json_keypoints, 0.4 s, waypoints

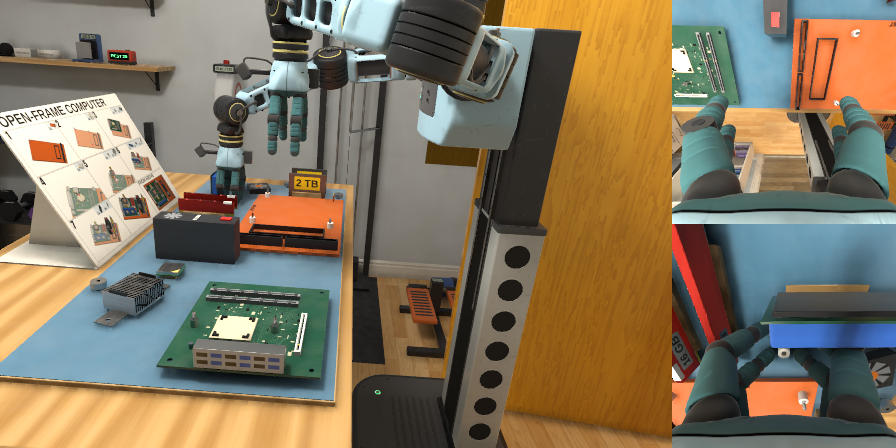R 581 -84 24, 1 -1 -100, 0 -100 1, 22, tips 19 -20 131, 19 19 131, -19 19 131, -19 -19 131. L 394 250 243, 0 0 -100, 0 -100 0, 112, tips 19 66 131, 19 -66 131, -19 -66 131, -19 66 131. Base. Camera 294 1067 396, 1 -94 -35, -100 -3 6
{"right": {"points": [579.7, -83.6, 144.1, 581.5, -63.0, 24.0, 581.5, -105.4, 24.2], "thumb": [18.6, -19.6, 131.4], "index": [18.6, 18.9, 131.1], "middle": [-18.6, 18.9, 131.1], "ring": [-18.6, -18.6, 130.9]}, "left": {"points": [394.6, 249.8, 362.9, 394.3, 183.8, 243.0, 394.3, 315.5, 242.8], "thumb": [18.6, 66.1, 131.0], "index": [18.6, -66.1, 131.0], "middle": [-18.6, -66.1, 131.0], "ring": [-18.6, 66.1, 131.0]}, "base": [0.0, 0.0, 0.000]}

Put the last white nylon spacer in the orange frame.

{"right": {"points": [572.5, -83.6, 163.7, 574.2, -62.4, 43.6, 574.2, -106.2, 43.8], "thumb": [18.6, -19.9, 131.6], "index": [18.6, 19.7, 131.4], "middle": [-18.6, 19.7, 131.3], "ring": [-18.6, -20.2, 131.2]}, "left": {"points": [394.8, 249.6, 362.8, 394.6, 183.6, 242.8, 394.5, 315.3, 242.8]}, "base": [0.0, 0.2, 0.000]}
